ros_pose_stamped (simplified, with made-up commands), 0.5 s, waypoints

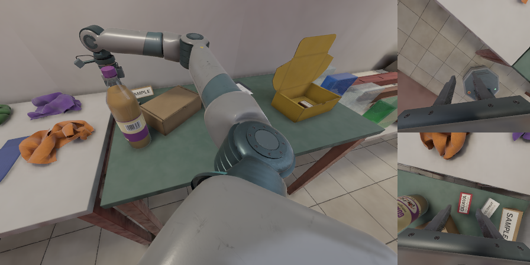R 660 -415 87, -1 0 -100, 74 -67 -1, 76. L 458 199 157, 0 1 -100, 0 -100 -1, 49. Base. Head -63 46. Camera 92 -72 468, 31 -62 -72, -89 -45 0
right_pose: {position: {x: 0.6600, y: -0.4146, z: 0.0868}, orientation: {x: -0.915, y: -0.404, z: 0.006, w: 0.001}}
right_gripper: {position: 0.0764}
left_pose: {position: {x: 0.4579, y: 0.1994, z: 0.1575}, orientation: {x: -1.000, y: 0.002, z: 0.000, w: 0.003}}
left_gripper: {position: 0.0492}
base: {forward: 0.0000, left: 0.0000, turn_left: 0.000}
head: {pan: -1.099, tilt: 0.800}

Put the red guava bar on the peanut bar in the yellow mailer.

right_pose: {position: {x: 0.6614, y: -0.4119, z: 0.0761}, orientation: {x: -0.915, y: -0.404, z: 0.000, w: 0.001}}
left_pose: {position: {x: 0.4577, y: 0.1992, z: 0.1576}, orientation: {x: -1.000, y: 0.002, z: 0.001, w: 0.003}}
